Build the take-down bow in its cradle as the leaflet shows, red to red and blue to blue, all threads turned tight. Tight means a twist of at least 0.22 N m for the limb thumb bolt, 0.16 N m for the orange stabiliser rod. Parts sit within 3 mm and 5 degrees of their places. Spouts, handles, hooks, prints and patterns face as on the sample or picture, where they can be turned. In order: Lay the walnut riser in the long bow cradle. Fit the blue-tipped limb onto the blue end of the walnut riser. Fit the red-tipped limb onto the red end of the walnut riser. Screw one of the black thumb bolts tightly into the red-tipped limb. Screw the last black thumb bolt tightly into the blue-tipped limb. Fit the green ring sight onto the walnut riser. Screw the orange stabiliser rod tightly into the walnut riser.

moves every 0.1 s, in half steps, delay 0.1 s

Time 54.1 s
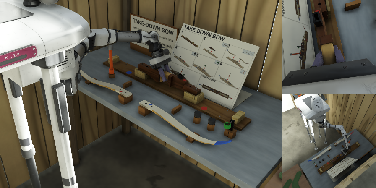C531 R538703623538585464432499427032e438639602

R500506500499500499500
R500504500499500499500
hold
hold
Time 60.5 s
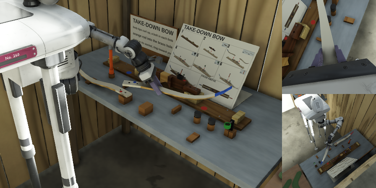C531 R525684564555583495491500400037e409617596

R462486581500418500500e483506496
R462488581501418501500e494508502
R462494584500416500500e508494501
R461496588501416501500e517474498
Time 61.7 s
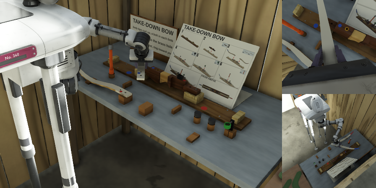C531 R502681619495583556600502506037e417620598

R508516618500440500500e576512507
R513524617503444500500e586522507
R520532610503448500500e592536504
R524544602501452499500e598552502
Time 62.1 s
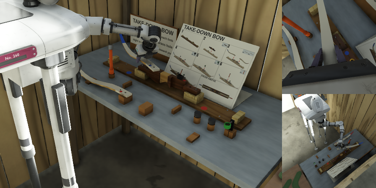C531 R503684643471582549587502549037e432622600

R525548582501462499500e592550496
R520542559500472500500
R515526535500484500500
R509512516
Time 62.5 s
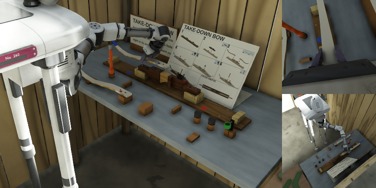C531 R507693660458582539570502572037e451632599

hold
hold
hold
R484502509
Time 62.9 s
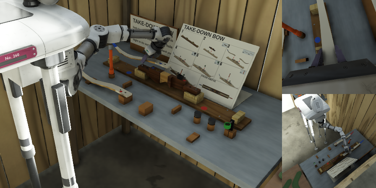C531 R508694662457582538568502574037e454634599

R463502519
R444502528503500500500
R439502530
R434504534e448496508
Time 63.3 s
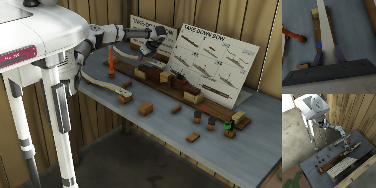C531 R500695666457582538568501573037e448634600

R434504534e451492506
R436506533e456494504
R441510530
R462520520
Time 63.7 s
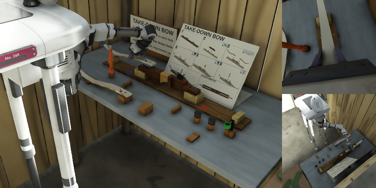C531 R487696672457582539568501574037e439633601

R485526508501502501500
R500524497
R504520496
R503518497
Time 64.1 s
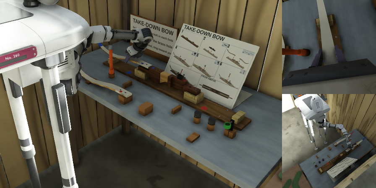C531 R483700674457581539568501573037e435635602

R501520499
hold
hold
R500504500500500500521
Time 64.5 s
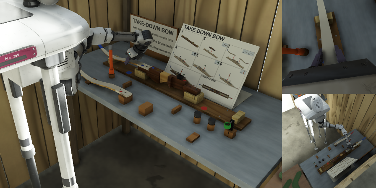C531 R484703673457581539568500573037e436637602

hold
hold
hold
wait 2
R500496500
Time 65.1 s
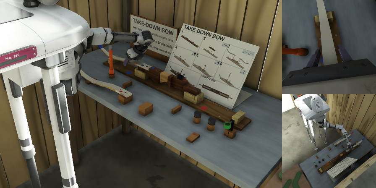C531 R484704673457581539568501573058e435637602

R504480496
R509458492e503472497
R517432480e504458496
R526420466e505452493
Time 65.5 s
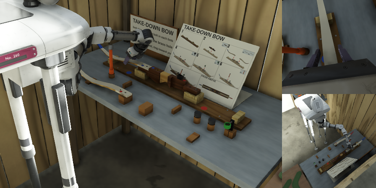C531 R484700673457581539568501573058e436635602

R543436440499500499500e512462495
R555462417e514476495
R547486397e506486498
R525498390499498501500e490488498
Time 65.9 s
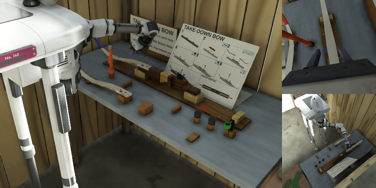C531 R492687662458582539568500573058e437627600

R488508390e465486499
R460516394e443490499
R444520397e434476495
R440522399e440462489
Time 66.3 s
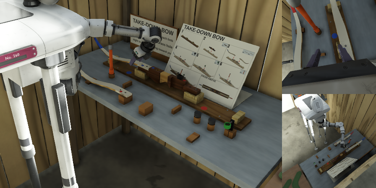C531 R493688640457581539568501573058e431625600

R437522398e441466488
R434524398497500500500e443484489
R436522404e447494491
R443520412e456498493
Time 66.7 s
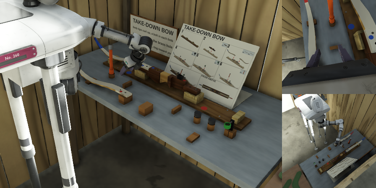C531 R481692619458582539568501573058e420619598

R456516429e469500495
R468514448e480502496
R482508473
hold
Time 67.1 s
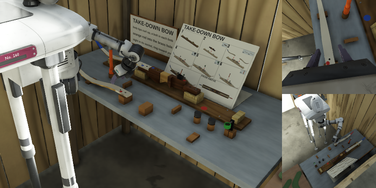C531 R472695604458582539568501573058e413618597

hold
hold
R488514513
R474530525
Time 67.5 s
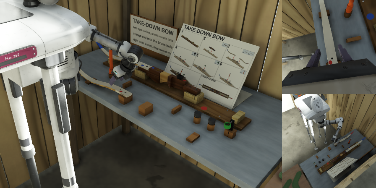C531 R471696603458582538568501573058e412619596

R461544537501500501500
R459548541
R456548541e468514494
R461544537
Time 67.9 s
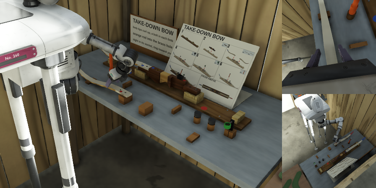C531 R464703610457582539568501573058e406622596

R470534529
R479524521
R488512511
hold
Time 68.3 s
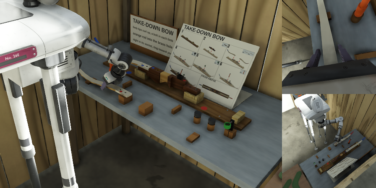C531 R458711616457582539568501573058e401625595

hold
hold
R500500500500500500460
R500500500500500500460
R500500500500500500460
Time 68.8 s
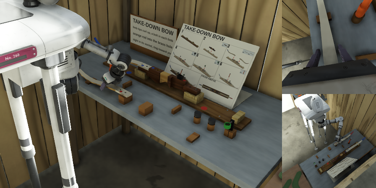C531 R457711616457582539568501573058e401625595

R500500500500498500460
R500500500500498500461
hold
R501496499
R503478497
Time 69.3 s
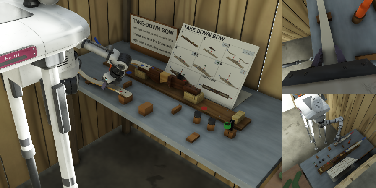C531 R457711616457582538568501574037e401625595

R504454496
R506422495e490454485
R509398492e491436478
R510382491500502500500e492430473
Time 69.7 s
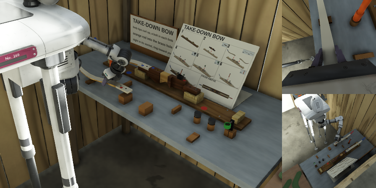C531 R458703615457582538568501574037e400621593

R512380489e493434471
R518380484e502440475
R530390473e517446480
R552418454500502500500e543458494
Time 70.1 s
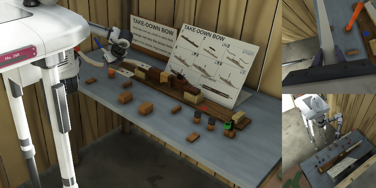C531 R460679613458582539568501573037e399607588

R576446435499504501500e572470509
R590462426499504501500e593476514
R594466425500504500500e600478510
R593466423500504500500e603480505
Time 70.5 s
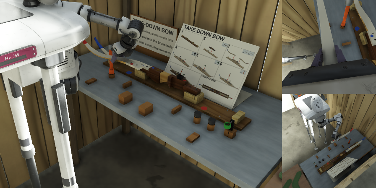C531 R474665602458582539570502572037e411600588

R593466423500506500500e603482499
R594468425500516500500e601484493
R596470431500528500500e594486489
R588474446500550500500e567490489
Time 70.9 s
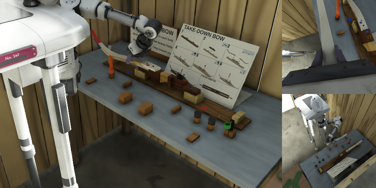C531 R493659587460582542574501568037e432596588

R577480464500568500500
R562484480499580499500
R553488488499582499500e490544528
R550492490500582500500e482554534
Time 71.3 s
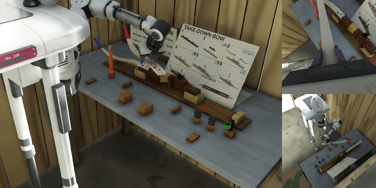C531 R510654579481582554595502531037e441596587

R550494490500582500500e476546527
R552492489500582500500e468536521
R553492490500582500500e463540522
R556496491500582500500e467548524
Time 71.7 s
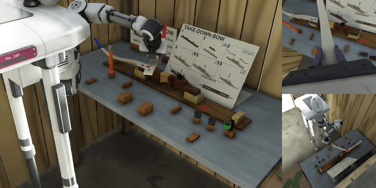C531 R520652577514582555596502474037e437605593

R558500494499582499500e470558524
R561504494499582499500e475562523
R563504495500582500500e482564522
R564508497500582500500e493568519
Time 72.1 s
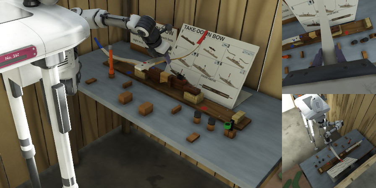C531 R532652575541583538567501425037e431616598

R564514500500582500500e505572517
R565528504501582499500e516580515
R565544507501582499500e529586512
R563570514500576500500e538586507
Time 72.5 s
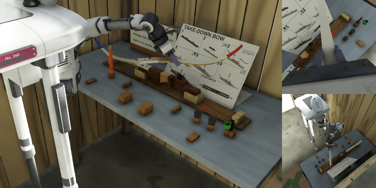C531 R545655575555583509515501401037e432630601

R560590522500568500500e541586501
R555602529501560499500e544582496
R552604529501556499500e550574490
R548602527501554499500e559566485
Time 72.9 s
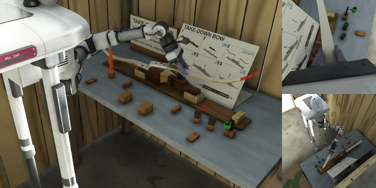C531 R557672579553583481467500406037e440648602

R544596525500550500500e563556481
R534576521500540500500e554536482
R525552516501528499500
R511526509501514499500
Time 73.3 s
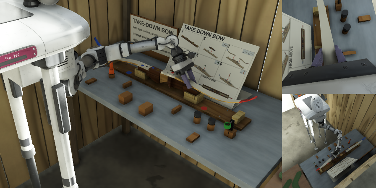C531 R566691584543583463437499423037e453659598

hold
hold
hold
hold
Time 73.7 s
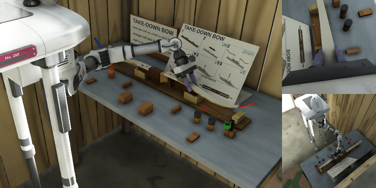C531 R567695585541583461432499427037e455660597

R519498491
R539500481
R557502471
R562502467e558488481
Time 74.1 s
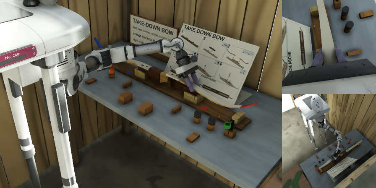C531 R571694584541583461432499427037e459660596

R566500466e560486477
R566502466e561488473
R567504467500500497500e563496468
R561510470500502497500e557496468
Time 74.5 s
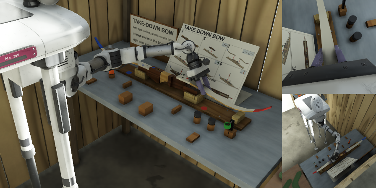C531 R584695577541583461432499426037e471658592

R540518478
R516524491
R501524501
R496522504
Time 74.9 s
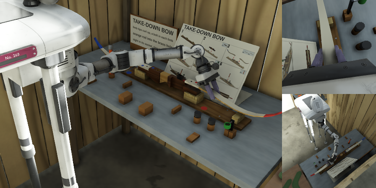C531 R592698573542582461432500427037e479658587

R496520504
R499520501
R500512500
hold
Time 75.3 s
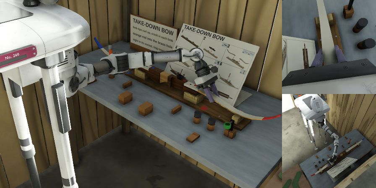C531 R592702573542582461432500427037e478661587

hold
R500500500500500500515
R500500500
hold
hold
